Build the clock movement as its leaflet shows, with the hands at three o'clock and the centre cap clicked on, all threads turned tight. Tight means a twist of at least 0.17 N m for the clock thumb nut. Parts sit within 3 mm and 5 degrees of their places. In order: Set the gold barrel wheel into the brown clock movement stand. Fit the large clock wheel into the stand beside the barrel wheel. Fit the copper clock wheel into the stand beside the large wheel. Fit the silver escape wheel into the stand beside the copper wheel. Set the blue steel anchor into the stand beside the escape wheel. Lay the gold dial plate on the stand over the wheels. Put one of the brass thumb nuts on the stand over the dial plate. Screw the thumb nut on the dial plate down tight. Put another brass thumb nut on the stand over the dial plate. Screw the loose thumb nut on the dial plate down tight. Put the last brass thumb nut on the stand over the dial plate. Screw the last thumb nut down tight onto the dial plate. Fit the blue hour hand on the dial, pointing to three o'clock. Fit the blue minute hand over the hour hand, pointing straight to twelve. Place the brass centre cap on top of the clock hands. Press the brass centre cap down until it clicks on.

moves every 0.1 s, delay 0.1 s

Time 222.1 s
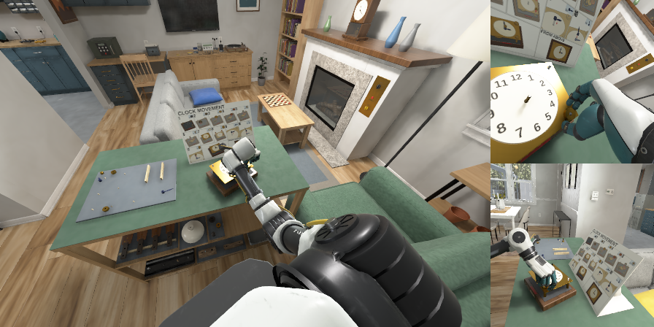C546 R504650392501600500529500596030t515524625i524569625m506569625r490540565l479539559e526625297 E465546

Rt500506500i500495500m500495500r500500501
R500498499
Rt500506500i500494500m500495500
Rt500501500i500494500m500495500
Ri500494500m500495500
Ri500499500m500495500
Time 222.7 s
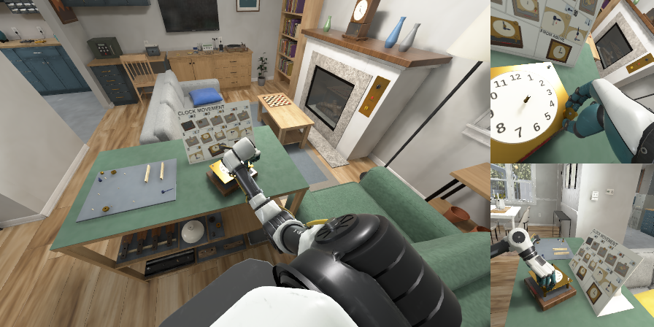C546 R504650392501600500529500596020t514528625i524562626m506563626r490540566l479539559e526625297 E465546

Rt502515496i499494498m500496498r500500499
R499498498500501501500t503529490i498488496m499490495r500500497l500500498
R499498498501505501500t505540482i497482492m499485491
R500498499501512500500t505537483r500500497l501500497
R500498500500518500500t506537483i496482492m500483491r500500497
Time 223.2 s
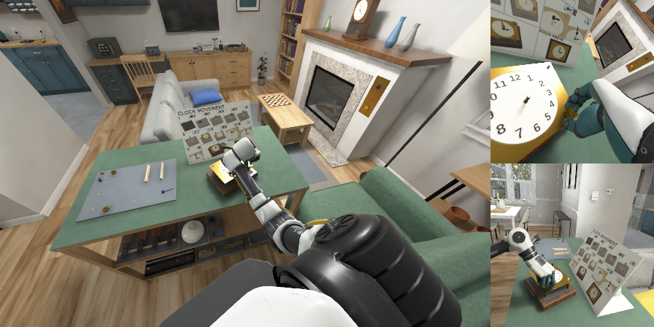C546 R504650391500600500532500595016t514530624i525561626m506562625r490540564l479539558e526625297 E465546

R500498500500521500500i496483493l501501498
R500498499500518500500t509537483r500500497l500500498
R500498499500510499500
Rt512537483m496481491r500500497l500500498
R501497499500501500500
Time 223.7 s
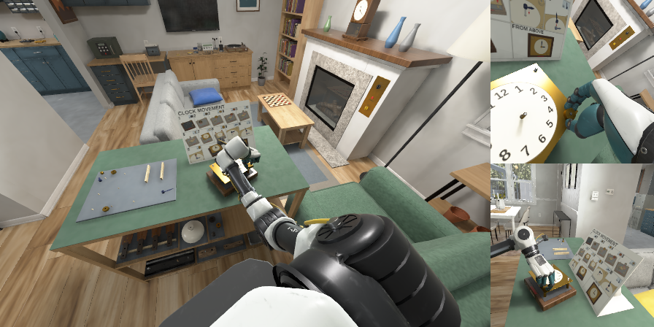C546 R504650392500600500557500582015t509531624i525558625m509563625r490540560l479540554e519623299 E465546

Rt514537483r500501497l500501498
Rm501484492l500501498
R500498499500501500500
R500498499501508500500t514537483i495483493r499501499l500501499
R500498499501515500500
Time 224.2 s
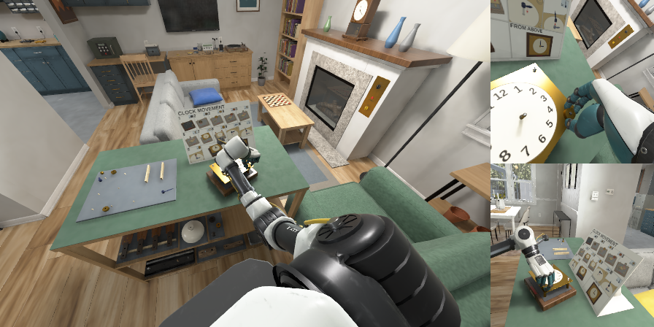C546 R504650392500600500558500581014t511531624i526559625m504560624r491541557l479541552e518623300 E465546

R500498499500513500500
R500498499500507500500i496481492m501485493r500502499
hold
Rt515537482i496480491m500486493
hold
